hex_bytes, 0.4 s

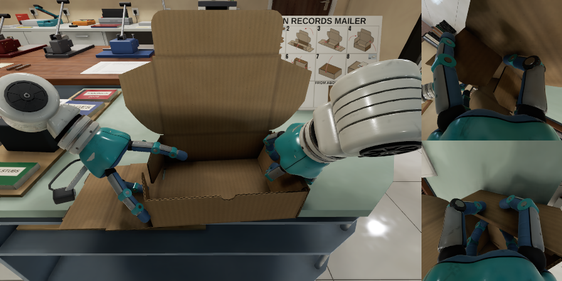R 132 255 289, -10 80 59, -72 36 -60, 22, tips 0 -22 119, 26 0 120, 0 14 115, -11 0 116. L -104 273 261, 70 71 2, -71 70 -2, 99, tips 0 34 122, 77 0 121, 0 -78 121, -89 0 114. Base. Head 1 35. Camera 1049, 0 58 82, 100 0 0

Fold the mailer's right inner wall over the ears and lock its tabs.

7FE7EC7E471270286AF418008008008008008008007ED7F4800800800800800800800800800068800800800800800800800800800800800800800800800800800
